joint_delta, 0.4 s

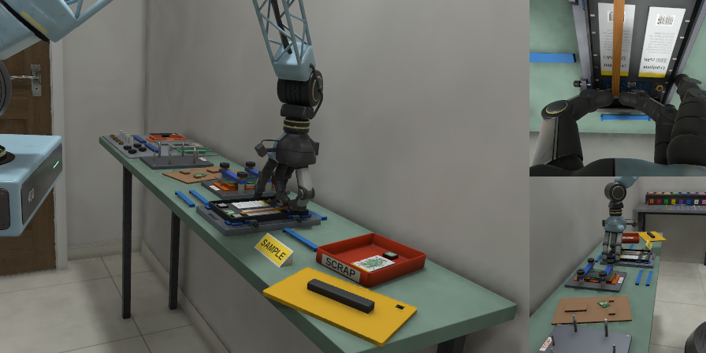R joints 3 43 34 105 -34 42 -56, 667 248 33, 0 1 -100, -26 96 1, 7, tips 0 -19 159, 30 100 173, 0 11 160, -30 100 173. Torso joints 469. Camera 334 -782 360, 25 94 -23, 97 -23 8

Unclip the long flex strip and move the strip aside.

R495499495499496504505511t500497499i500523485m500508500r500521487
